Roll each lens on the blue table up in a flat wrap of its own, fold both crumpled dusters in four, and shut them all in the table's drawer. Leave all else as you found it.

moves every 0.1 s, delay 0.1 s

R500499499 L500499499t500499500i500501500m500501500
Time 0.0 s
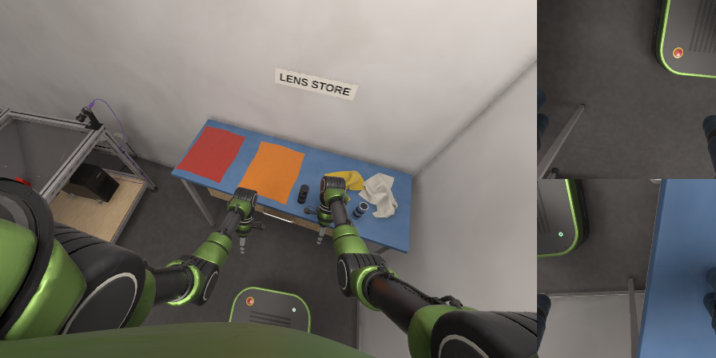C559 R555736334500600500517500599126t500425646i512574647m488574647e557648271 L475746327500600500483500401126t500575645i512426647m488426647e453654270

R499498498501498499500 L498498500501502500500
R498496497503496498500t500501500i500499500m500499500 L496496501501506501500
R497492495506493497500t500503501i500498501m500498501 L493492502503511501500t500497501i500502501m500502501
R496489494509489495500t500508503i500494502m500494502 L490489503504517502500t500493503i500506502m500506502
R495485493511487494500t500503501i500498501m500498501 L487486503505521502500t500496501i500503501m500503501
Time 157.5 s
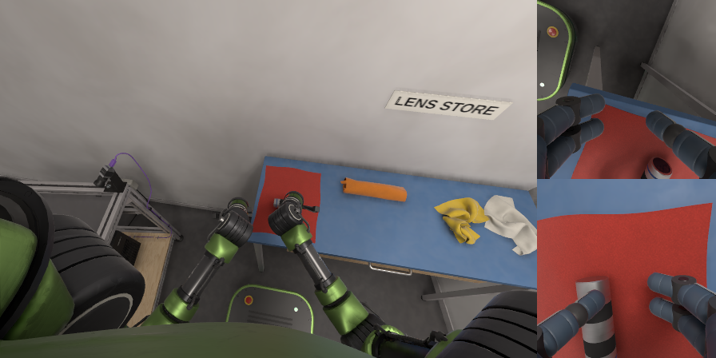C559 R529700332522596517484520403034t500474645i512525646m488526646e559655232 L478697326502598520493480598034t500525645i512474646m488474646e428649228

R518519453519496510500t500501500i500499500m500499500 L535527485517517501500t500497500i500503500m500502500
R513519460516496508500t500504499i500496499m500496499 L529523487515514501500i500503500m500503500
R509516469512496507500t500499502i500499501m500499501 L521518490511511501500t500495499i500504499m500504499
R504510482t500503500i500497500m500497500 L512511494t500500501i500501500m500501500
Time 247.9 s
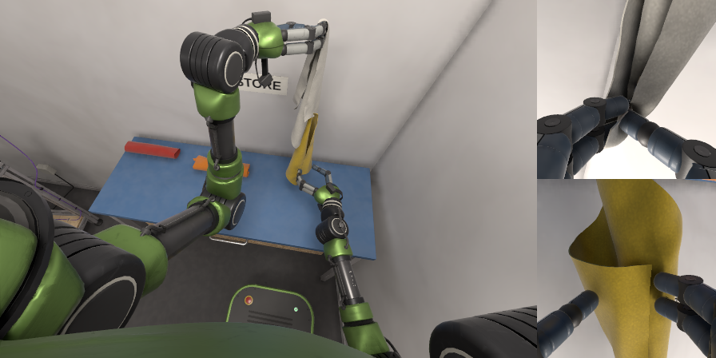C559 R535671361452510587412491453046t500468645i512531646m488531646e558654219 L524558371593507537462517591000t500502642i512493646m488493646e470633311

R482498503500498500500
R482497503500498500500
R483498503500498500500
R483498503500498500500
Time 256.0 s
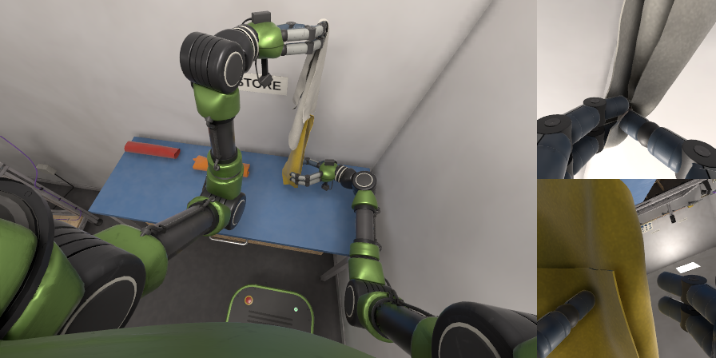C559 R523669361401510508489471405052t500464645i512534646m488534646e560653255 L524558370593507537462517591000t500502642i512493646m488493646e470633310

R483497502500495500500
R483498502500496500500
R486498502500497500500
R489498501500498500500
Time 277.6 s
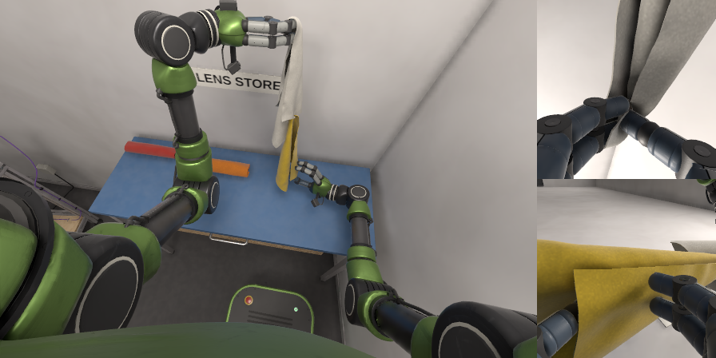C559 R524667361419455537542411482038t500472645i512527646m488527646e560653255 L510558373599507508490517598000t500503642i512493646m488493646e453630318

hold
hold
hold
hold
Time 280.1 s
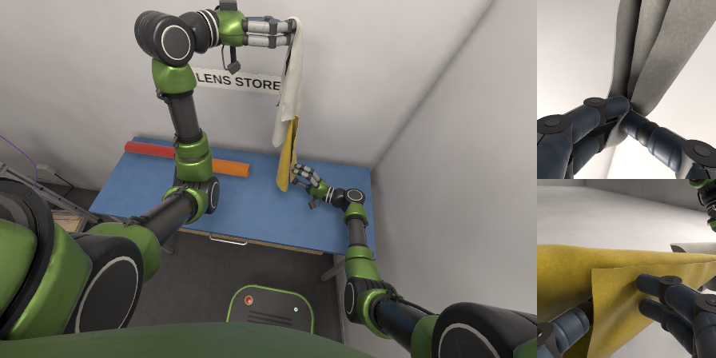C559 R523670360422449536547414479016t500482645i512515646m488517646e560653257 L510558373599507508490517598000t500503642i512493646m488493646e453630318

R497503498501501502500t500504500i500495500m500496500
R498503498501501502500t500504500i500495500m500496500
Rt500504500i500495500m500496500
Rt500504500i500495500m500496500
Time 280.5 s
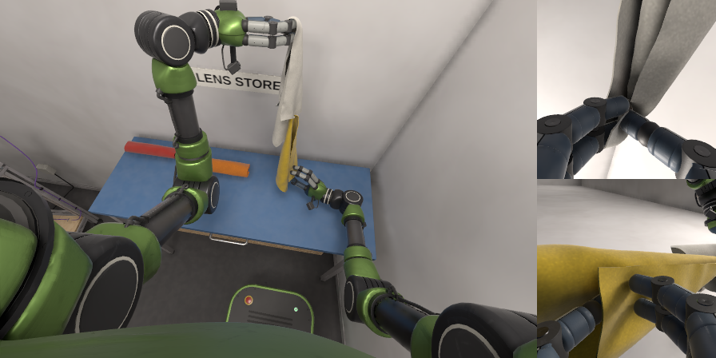C559 R522671360424446536549416477005t500488645i512509647m488512646e560653257 L510558373599507508490517598000t500503642i512493646m488493646e453630318

Rt500504500i500495500m500496500
Rt500504500i500495500m500495500
Rt500504500i500495500m500495500
Rt500504500i500495499m500495500
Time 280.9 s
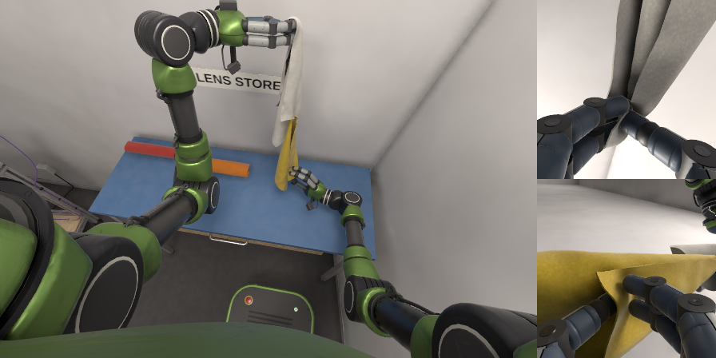C559 R522671360424446536549416477000t500492645i512505647m488508647e560653257 L510558373599507508490517598000t500503642i512493646m488493646e453630318

Rt500505500i500495499m500495500
Rt500504500m500495500
Rt500508496i500491496m500494497
Rt500516492i500486493m500488494
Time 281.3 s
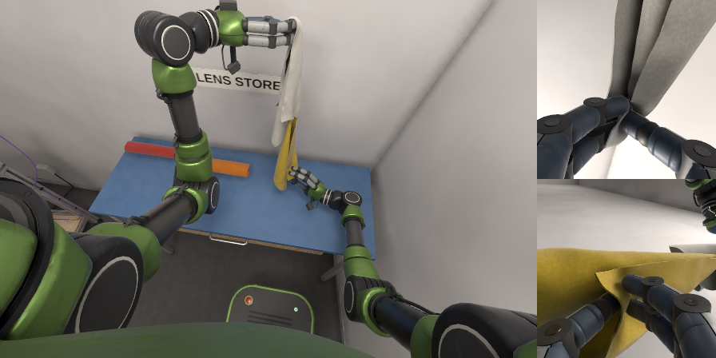C559 R522671360424446536549416477000t500492647i512505648m488505648e560653257 L510558373599507508490517598000t500503642i512493646m488493646e453630318

Rt500520489i500482491m500484492
hold
hold
hold
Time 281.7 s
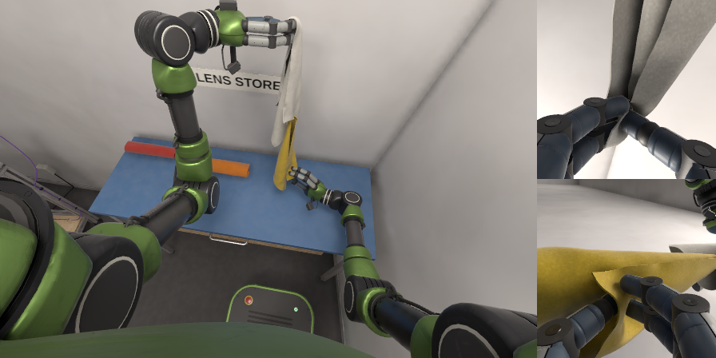C559 R522671360424446536549416477000t500494646i512503647m488504647e560653257 L510558373599507508490517598000t500503642i512493646m488493646e453630318

hold
hold
hold
hold
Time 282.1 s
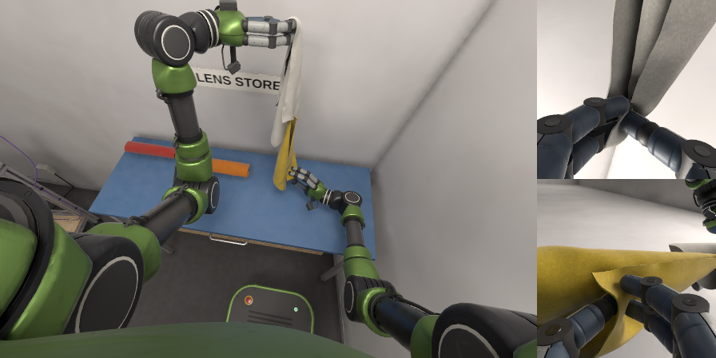C559 R522671360424446536549416477000t500494646i512503647m488504647e560653257 L510558373599507508490517598000t500503642i512493646m488493646e453630318

hold
hold
hold
hold
hold
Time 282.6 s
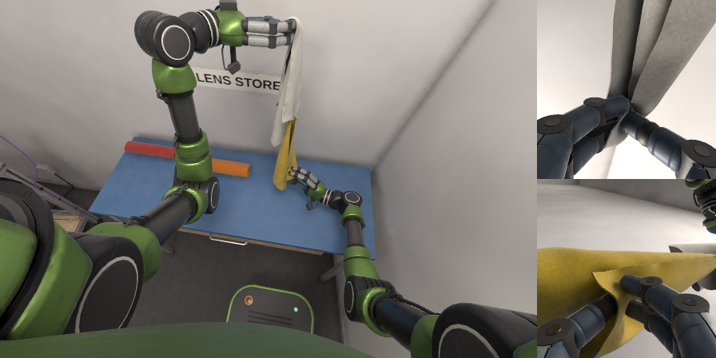C559 R522671360424446536549416477000t500494646i512503647m488504647e560653257 L510558373599507508490517598000t500503642i512493646m488493646e453630318

hold
hold
hold
hold
B496503500
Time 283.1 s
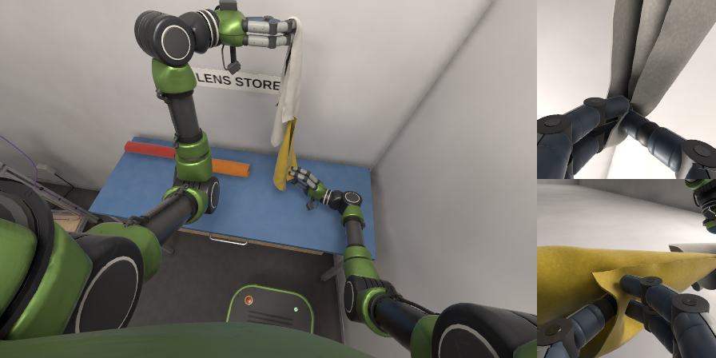C559 R522671360424446536549416477000t500494646i512503647m488504647e560653257 L510558373599507508490517598000t500503642i512493646m488493646e453630318

B487509500
B475518500
B463526500
B454532500
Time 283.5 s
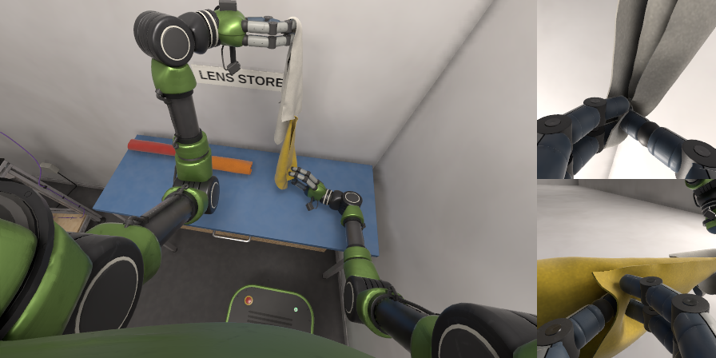C559 R521671359424445536550416477000t500494646i512503647m488504647e559652256 L510558372599507508490518598000t500503642i512493646m488493646e452630317

B450535500
B450535500
B454533500
B462527500
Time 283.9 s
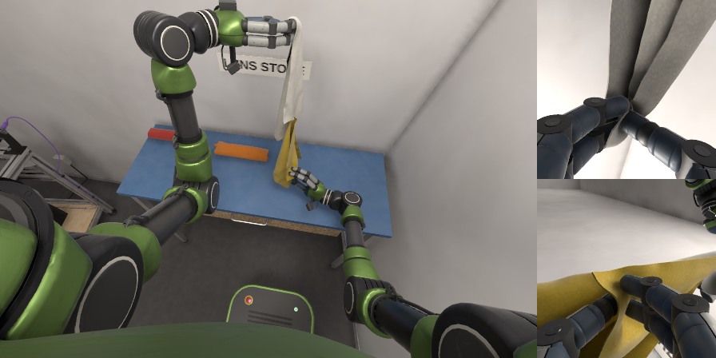C559 R522671360424446535549416477000t500494646i512503647m488504647e563653260 L510557373599506508491517598000t500503642i512493646m488493646e457630321

R503501503 B474519500
B486509500
hold
hold
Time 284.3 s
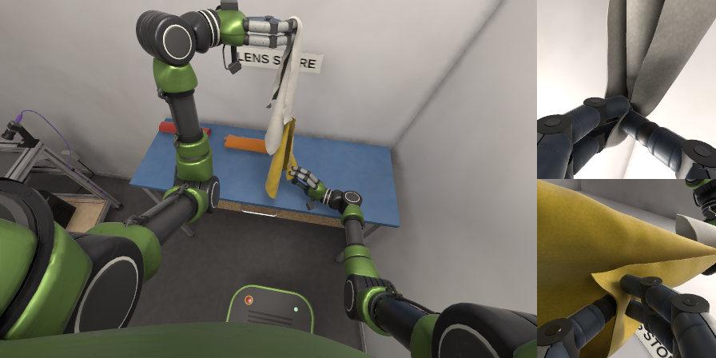C559 R523671361424446536549416477000t500494646i512503647m488503647e562653259 L511557374599506508491517598000t500503642i512493646m488493646e455630320

hold
hold
hold
hold
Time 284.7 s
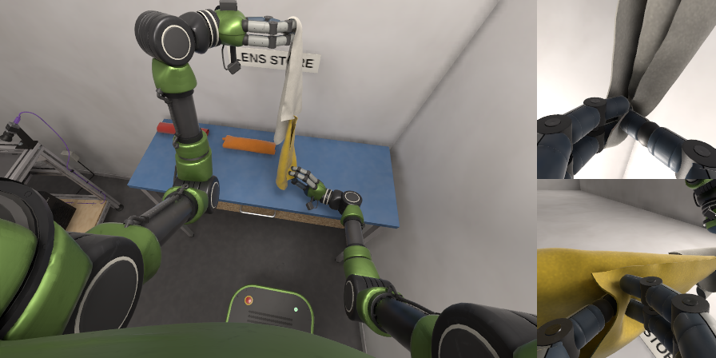C559 R522671360424446536549416477000t500494646i512503647m488503647e559652257 L510558373599507508490517598000t500503642i512493646m488493646e453630317

hold
hold
hold
hold
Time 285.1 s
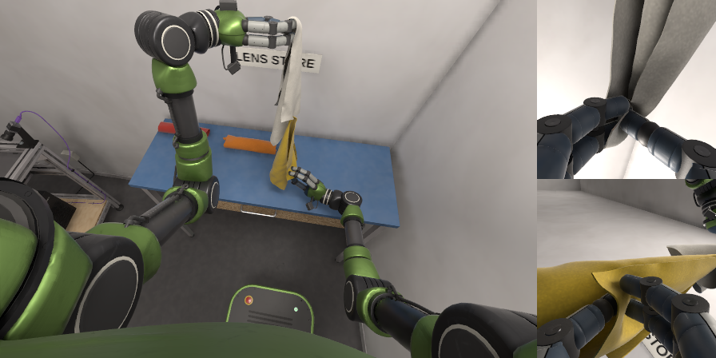C559 R522671360424446536549416477000t500494646i512503647m488503647e560653258 L510558373599507508490517598000t500503642i512493646m488493646e453630318

hold
hold
hold
hold
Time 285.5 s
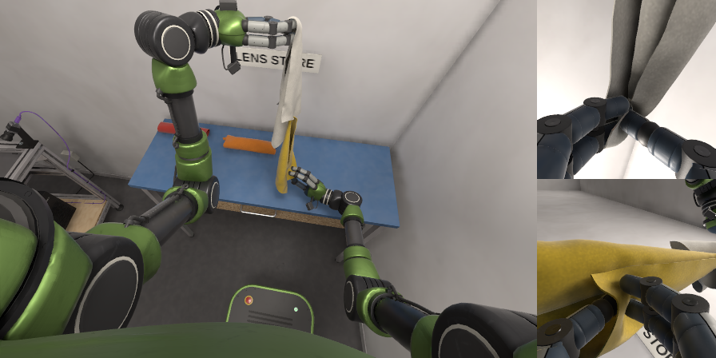C559 R522671360424446536549416477000t500494646i512503647m488503647e560653257 L510558373599507508490517598000t500503642i512493646m488493646e453630318

hold
hold
hold
hold
